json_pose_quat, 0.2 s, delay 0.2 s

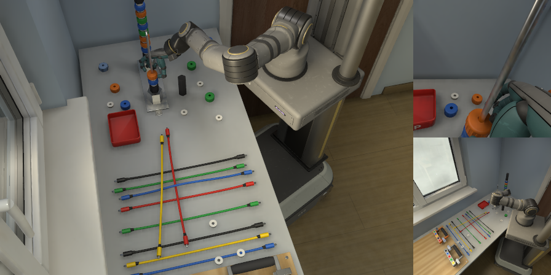R 394 -291 139, 41 16 -90, 37 -93 0, 30, tips 13 10 91, 13 69 92, 5 36 60. Base. Camera 915 683 1344, -35 -45 -82, -79 61 0
{"arm": {"position": [0.394, -0.291, 0.139], "rotation": [0.042, -0.956, -0.184, -0.223], "gripper": 0.030, "thumb": [0.013, 0.010, 0.091], "index": [0.013, 0.069, 0.092], "middle": [0.005, 0.036, 0.060]}, "base": [0.000, 0.000, 0.000]}

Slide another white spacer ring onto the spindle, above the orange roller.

{"arm": {"position": [0.352, -0.287, 0.135], "rotation": [0.034, -0.966, -0.177, -0.187], "gripper": 0.029, "thumb": [0.013, 0.011, 0.090], "index": [0.013, 0.068, 0.091], "middle": [0.005, 0.036, 0.062]}}
